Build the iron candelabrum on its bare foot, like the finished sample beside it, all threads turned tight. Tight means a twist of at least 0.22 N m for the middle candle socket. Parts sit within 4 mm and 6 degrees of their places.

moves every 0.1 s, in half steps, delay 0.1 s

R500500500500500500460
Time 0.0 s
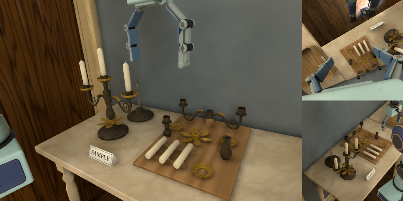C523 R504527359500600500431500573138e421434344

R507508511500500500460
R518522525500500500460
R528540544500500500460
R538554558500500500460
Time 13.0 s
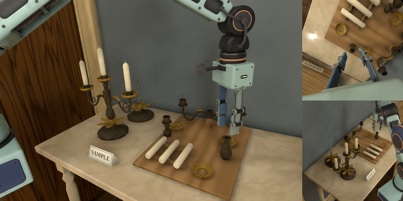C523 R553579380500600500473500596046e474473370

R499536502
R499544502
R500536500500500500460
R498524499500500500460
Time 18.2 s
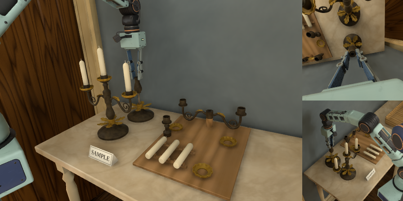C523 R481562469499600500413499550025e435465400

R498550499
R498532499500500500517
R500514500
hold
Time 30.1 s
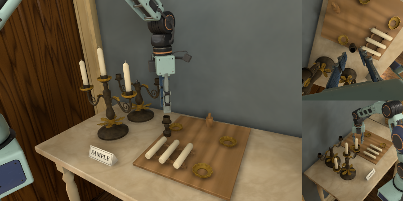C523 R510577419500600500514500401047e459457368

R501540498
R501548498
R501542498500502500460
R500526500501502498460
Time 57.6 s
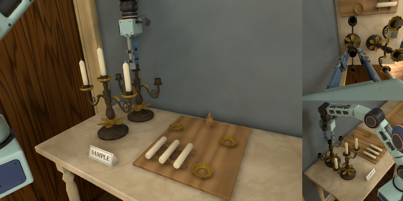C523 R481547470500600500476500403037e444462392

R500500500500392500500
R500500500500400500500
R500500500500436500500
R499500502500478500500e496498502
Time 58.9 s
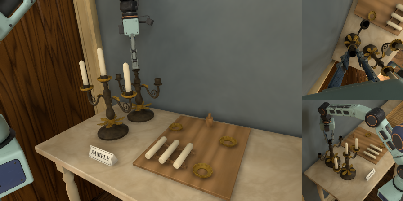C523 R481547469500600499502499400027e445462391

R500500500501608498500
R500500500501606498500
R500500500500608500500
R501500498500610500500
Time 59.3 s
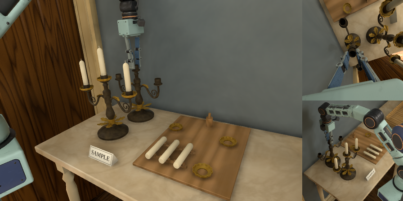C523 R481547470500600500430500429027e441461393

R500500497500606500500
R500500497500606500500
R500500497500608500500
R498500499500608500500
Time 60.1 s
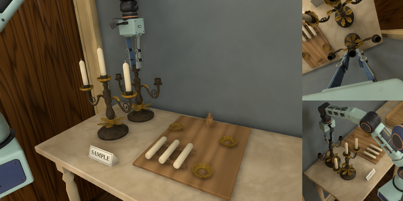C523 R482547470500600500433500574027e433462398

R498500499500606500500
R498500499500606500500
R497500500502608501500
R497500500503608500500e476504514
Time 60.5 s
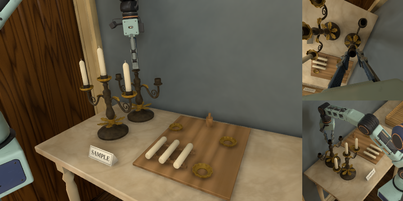C523 R482547469500600499507501600027e430463400

R497498500501608498500
R499498502500608500500
R499498502500602500510
R499498502501564498500
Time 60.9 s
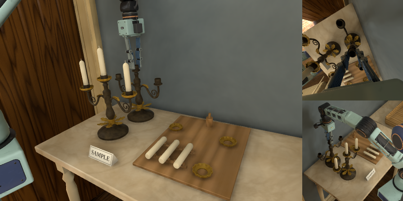C523 R481547469500600499577500564027e425464403

R499498502501526498500
hold
hold
hold
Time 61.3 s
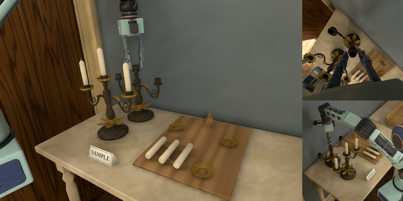C523 R481547469501600500592500538037e424464404

hold
hold
R500502500500456500500
R500502500499414502500
R503500500497398500500
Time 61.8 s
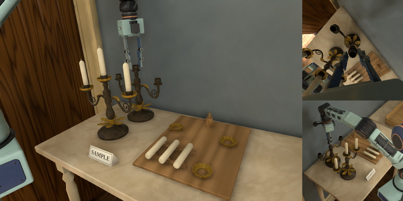C523 R481547470500600500587500550037e424464403

R500500500500396500500
R500500500500396500500
R501500498500396500500
R500500500500396500500
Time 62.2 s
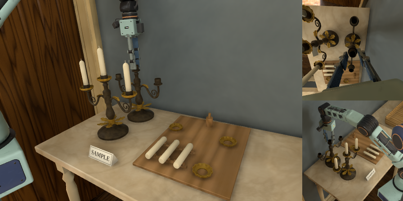C523 R481547469500600500518500598037e428463401

R497500500500398500500
R500500500500398500500
R500500500500396500500
R500500500500396500500
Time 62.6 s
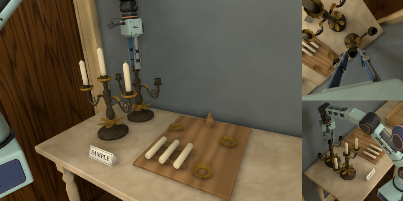C523 R481547469500600500444500583037e432462398

R500500500498398499500e511502496
R500500500498396499500
R499500502499398502500
R500500500499398502500
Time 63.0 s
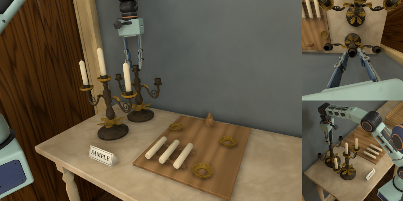C523 R481547470501600500402501520037e435461396

R500502500500396500500
R498500499500396500500
R498498499500398500500
R500500500500396500500
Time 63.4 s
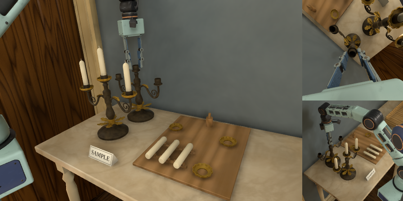C523 R481547469500600500416500446037e439462394

R500502500500396500500
R500500500500396500500
R500500500500398500463
R499500502500398500500
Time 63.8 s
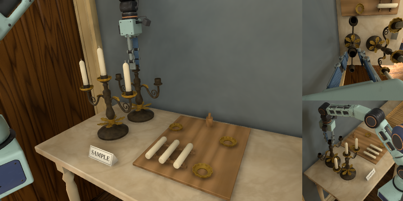C523 R481547469500600500478500402037e444462392

R499502502500404500500
R500500500500440500500
R500500503500478500500
hold
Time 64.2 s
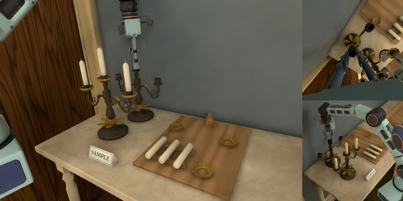C523 R481547469500600500533500406027e447463390

hold
R500500503500544500500
R502502501500586500500
R502502501500604500500
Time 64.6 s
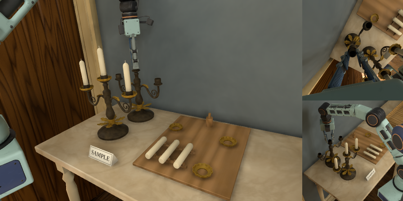C523 R481547469500600500512500401027e446463391

R502502501500604500500
R500500500500602500500
R500500500500602500500
R501500498500602500500e474494512
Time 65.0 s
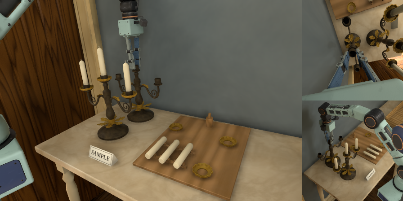C523 R481547470500600500440500420027e443462392

R501500498500604500500
R500500497498602499500
R500500497498602499500
R500500497498604499500
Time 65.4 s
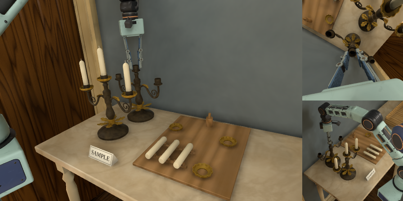C523 R481547470500600500401500485027e438461395

R500500497500604500500
R500500497500604500500
R498500496500604500500
R497500497500602500500
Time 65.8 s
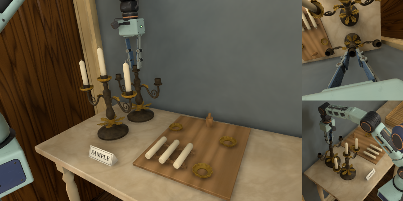C523 R482547470500600500419500558027e434461397

R497500497500604500500
R497500497499602502500
R498500499499602502500
R497500500500602500500
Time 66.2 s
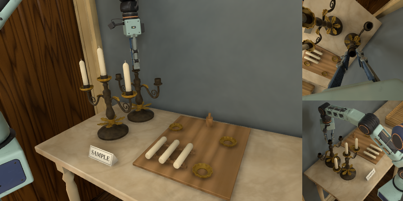C523 R482547470500600500483500599027e431462399

R497500500500598500500
R500500500500574500500
R500500500500550500500
R500500500500482500500
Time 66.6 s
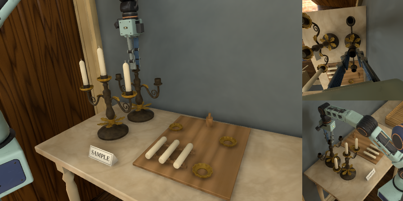C523 R481547469500600499543501590027e428463401

hold
hold
hold
hold
R500500500500498500517
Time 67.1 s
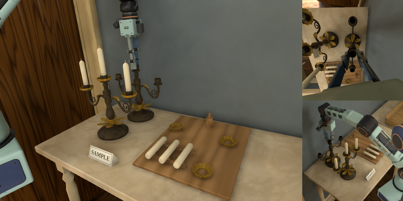C523 R481547469500600499533501594026e428463401

hold
hold
R500500500500500500500
hold
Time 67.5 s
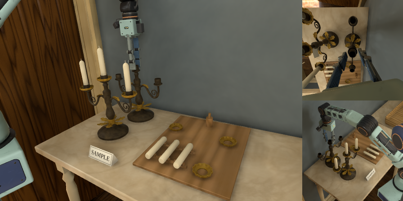C523 R481547469500600499532501595043e428463401

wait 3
R514480496
R532458487500498500500
R551446470500484500500
R564448454500472500528
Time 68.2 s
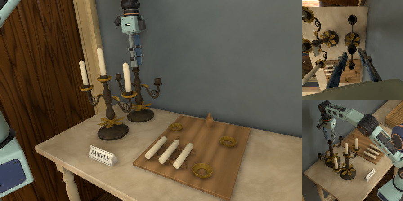C523 R484543468500600499532500595043e430463400

R570468438500466500500
R570490428500464500500
R568516424500464500500
R564538426500466500500
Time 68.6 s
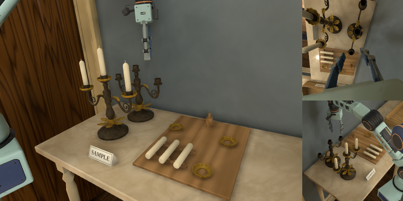C523 R499536456500600500508500600066e437459393

R559556429500468500500
R553564437500470500500
R543570452500468500500
R537578458498464499500
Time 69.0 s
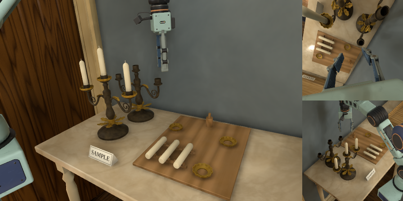C523 R511546441500600501484499599071e444458388

R528586466498464499500
R522596471498464499500
R518604479500466500500
R513606485500468500500
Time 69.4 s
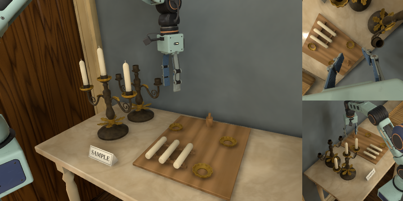C523 R518565433500600500458500591071e451463387

R508600491501472498500
R504598493501476498500e524540518
R503578497500484500500
R501556498
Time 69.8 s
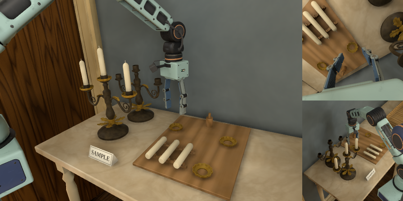C523 R520588431499600500439499579071e458472390

R500528500501498498500
R500510500
hold
hold
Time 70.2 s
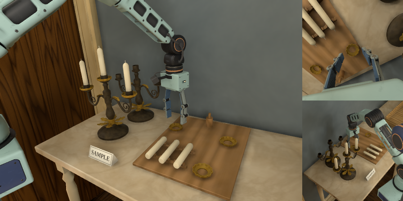C523 R520596431499600500437499577071e460475392

R500514500
R500530500
R500538500
R500532500498500499460
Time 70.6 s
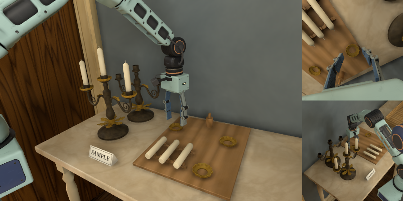C523 R520599431500600500437499577071e461477392

R500518500498500499460
R498508499500500500460
R500502500500500500460
R500502500500500500490
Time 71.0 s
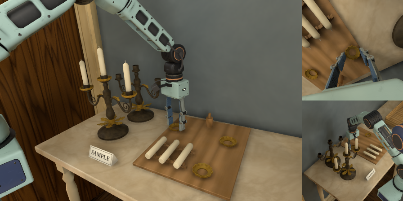C523 R520603431500600500437500577055e462480394

R500502500500500500490
R500502500500500500490
hold
hold
R500478500
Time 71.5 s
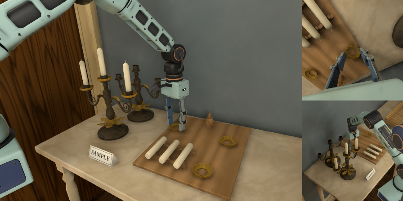C523 R520603431500600500437500577055e462480394

R499450502
R497420503500492500500
R493406502500484500500
R486396504499480502500
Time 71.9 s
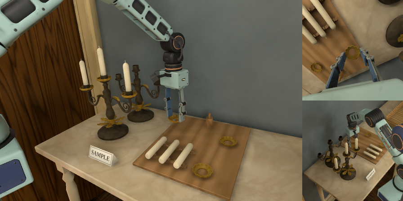C523 R520591431500600500434500575054e459474391

R478398508499476502500
R467402514500474500500
R455408517499474502500
R444414521499474502500
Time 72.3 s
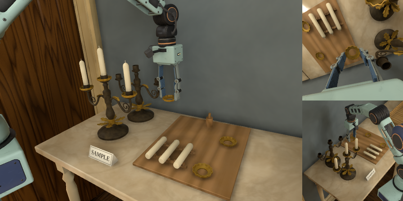C523 R514569433501600500421501562054e452462386

R434420523499474502500
R426432527500476500500
R422440528500476500500
R416444535500476503500
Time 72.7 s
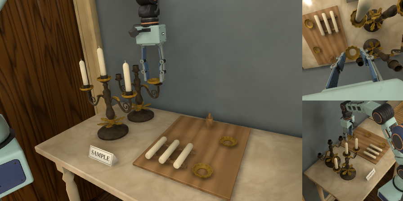C523 R499553438501600500411501546054e442453381

R417450543500476503500
R422456552499476502500
R424460559499476502500
R428466570500476500500
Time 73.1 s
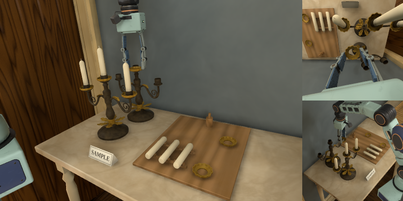C523 R482542448500600499404500529054e433448379

R435474578500474500500
R442484585500476500500
R448494590502476501500
R453506594502474501500
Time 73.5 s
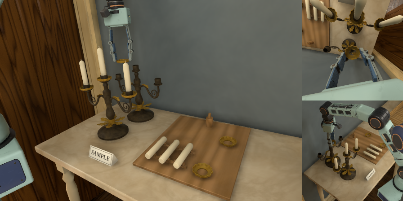C523 R468537465500600499401501510054e430451386

R456522591502474501500
R462546577500472500500
R471564559501470498500
R485566534503478500500
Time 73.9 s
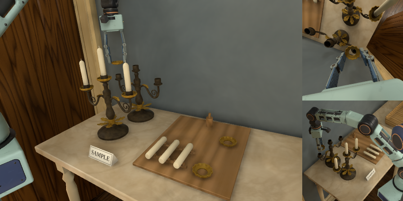C523 R459543483500600498401500490054e430463400

R494552513503488500500
R500526500
hold
R500500500
